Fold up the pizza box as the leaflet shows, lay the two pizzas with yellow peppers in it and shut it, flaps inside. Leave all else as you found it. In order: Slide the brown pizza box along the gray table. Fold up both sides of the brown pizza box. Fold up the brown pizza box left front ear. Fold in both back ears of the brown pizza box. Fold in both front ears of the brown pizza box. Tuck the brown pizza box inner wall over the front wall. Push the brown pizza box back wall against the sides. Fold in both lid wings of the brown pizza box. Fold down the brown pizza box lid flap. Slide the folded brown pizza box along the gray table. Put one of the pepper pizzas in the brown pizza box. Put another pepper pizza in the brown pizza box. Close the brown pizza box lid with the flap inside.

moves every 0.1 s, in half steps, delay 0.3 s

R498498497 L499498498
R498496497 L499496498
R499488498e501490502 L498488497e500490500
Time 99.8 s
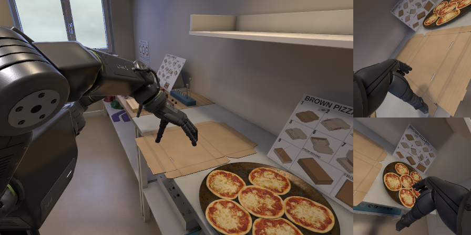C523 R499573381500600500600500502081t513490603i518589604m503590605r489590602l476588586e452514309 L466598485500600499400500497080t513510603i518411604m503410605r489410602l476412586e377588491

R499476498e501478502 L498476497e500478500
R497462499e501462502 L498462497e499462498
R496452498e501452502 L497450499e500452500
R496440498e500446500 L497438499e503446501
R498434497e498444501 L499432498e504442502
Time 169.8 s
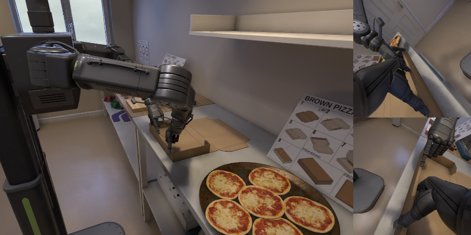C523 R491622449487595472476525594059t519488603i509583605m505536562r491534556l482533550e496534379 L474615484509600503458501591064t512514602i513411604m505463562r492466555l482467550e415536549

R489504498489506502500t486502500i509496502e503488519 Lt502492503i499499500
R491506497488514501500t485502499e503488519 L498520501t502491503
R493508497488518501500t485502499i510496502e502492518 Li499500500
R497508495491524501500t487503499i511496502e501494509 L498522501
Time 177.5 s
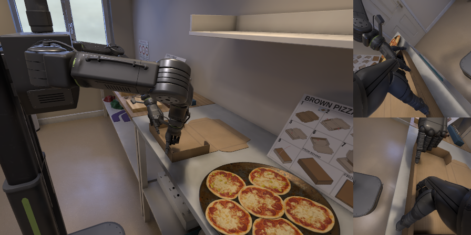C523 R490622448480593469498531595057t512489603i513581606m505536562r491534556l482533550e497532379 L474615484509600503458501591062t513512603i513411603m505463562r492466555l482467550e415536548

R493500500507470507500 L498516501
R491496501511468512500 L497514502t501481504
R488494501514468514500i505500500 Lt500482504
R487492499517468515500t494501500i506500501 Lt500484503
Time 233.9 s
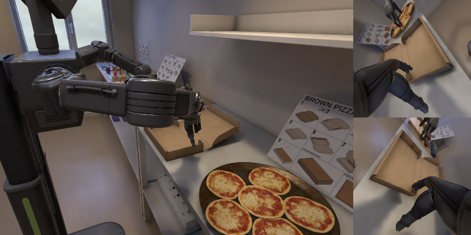C523 R516602434520597488500512599081t513489603i520589604m505589605r491533555l482533550e487534349 L473601520504597523427487567080t513510603i520411604m505411605r492466555l482467550e392532558

R539488551508544502500 L538492449492462496500
R538492554508544502500 L538494446492462496500
R536494555508544502500 L538496446492462496500
R535496556508544502500 L538498446492460496500
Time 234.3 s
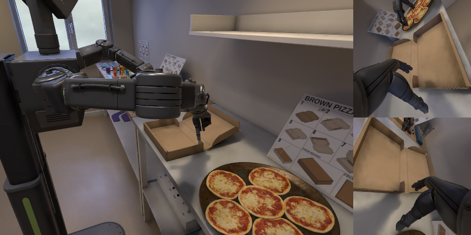C523 R525598441514598488529508595081t513489603i520589604m505589605r491533555l482533550e491532356 L481598511500598519411492546080t513510603i520411604m505411605r492466555l482467550e402530555

R532498556508544502500e519500564 L537500447492460496500
R530498557508544502500e518500570 L537500447492460496500e567504463
R530500557508544502500e515500574 L537500447492460496500
R529500558508544502500e514508575 L537500447492462496500
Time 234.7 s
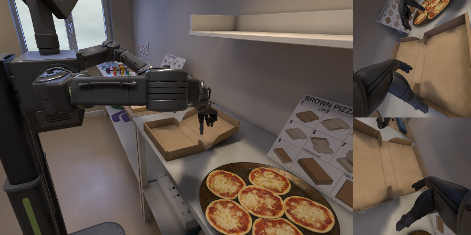C523 R531598450509599489550505587081t513489603i520589604m505589605r491533555l482533550e493532364 L487597503499599515404495527080t513510603i520411604m505411605r492466555l482467550e410531552

R529502558508544502500e510510573 L537502447492462496500
R529502558507544500500 L536504445492462496500
R529504558507544500500 L536504445492460496500e563508446
R529504558508544502500 L536504445492460496500e561506443
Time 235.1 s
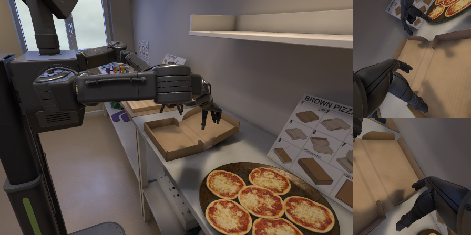C523 R537598460505600491571503571081t513489603i520589604m505589605r491533555l482533550e496532376 L494598494498599510400497504080t513510603i520411604m505411605r492466555l482467550e421532546

R527504559508544502500 L536504445492462496500
R527504559508544502500 L536504445492462496500e556508436
R527506559508544502500 L534504446492462496500e552500434
R520506549507538500500 L528504455495466496500e546494436
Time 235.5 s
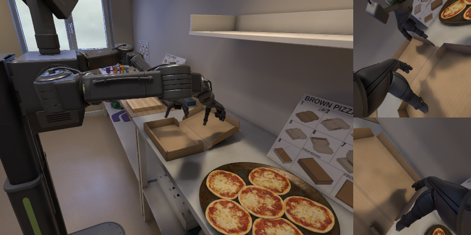C523 R542599470502600495587501550081t513489603i520589604m505589605r491533555l482533550e497534389 L501599484498600505402499481080t513510603i520411604m505411605r492466555l482467550e431533537

R511502531504524499500 L517502472e529492457
hold
L499498496499498498500
L497498499
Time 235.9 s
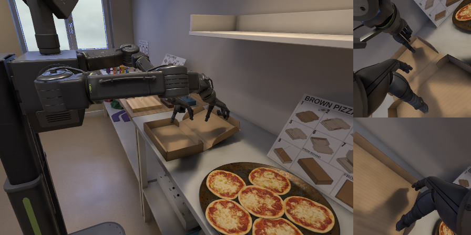C523 R547600480500600499596501527081t513489603i520589604m505590605r491533555l482533550e496537403 L507600476499600500408500460080t513510603i520411604m505411605r492466555l482467550e440534526

hold
B500498500
B500491500
B500481500
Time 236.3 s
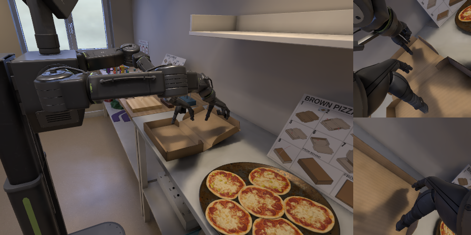C523 R547600481500600500597500525081t513489603i520589604m505590605r491533555l482533550e495538406 L507600475500600500409500458080t513510603i520411604m505411605r492466555l482467550e442533524

B500471500
B500461500
B500452500
B500445500
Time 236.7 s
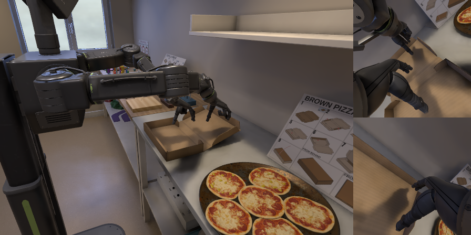C523 R549600477500600499597500525081t513489603i520589604m505590605r491533555l482533550e496538403 L509600472500600499409500458080t513510603i520411604m505411605r492466555l482467550e443533520

B500440500
B500436500
B500433501
B501433501
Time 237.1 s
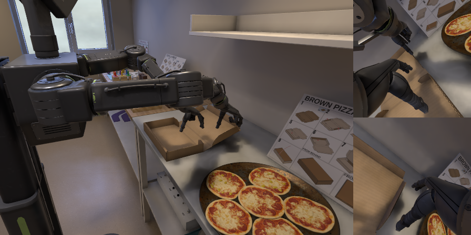C523 R558600457500600500597500525081t513489603i520589604m505590605r491533555l482533550e504538386 L518600452500600500409500458080t513510603i520411604m505411605r492466555l482467550e451533503

B501434500
B500437500
B500441500
B500447500
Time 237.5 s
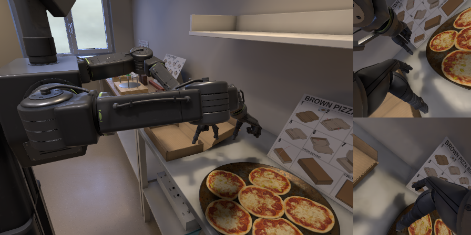C523 R569600432500600500597500525081t513489603i520589604m505590605r491533555l482533550e516538361 L529600427500600500409500458080t513510603i520411604m505411605r492466555l482467550e462533478

B500455500
B500464500
B500474500
B500484500
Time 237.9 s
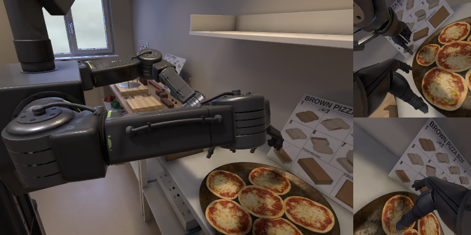C523 R579600410500600500597500525081t513489603i520589604m505590605r491533555l482533550e526538338 L540600405500600500409500458080t513510603i520411604m505411605r492466555l482467550e473533456

hold
hold
hold
hold
